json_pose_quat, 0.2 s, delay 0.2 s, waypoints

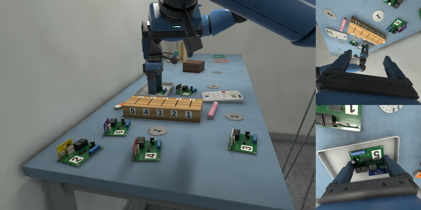R 589 -334 16, 0 0 -100, 25 97 0, 89. L 548 47 232, 11 -71 -70, 99 14 1, 94. Base. Camera 569 606 310, 1 -93 -36, -100 0 -3
{"right": {"position": [0.589, -0.334, 0.016], "rotation": [0.001, 0.127, 0.992, -0.001], "gripper": 0.089}, "left": {"position": [0.548, 0.047, 0.232], "rotation": [0.295, 0.607, 0.694, -0.251], "gripper": 0.094}, "base": [0.000, 0.000, 0.000]}

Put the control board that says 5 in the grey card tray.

{"right": {"rotation": [0.001, 0.130, 0.991, -0.002], "gripper": 0.094}, "left": {"rotation": [0.294, 0.608, 0.694, -0.251]}}
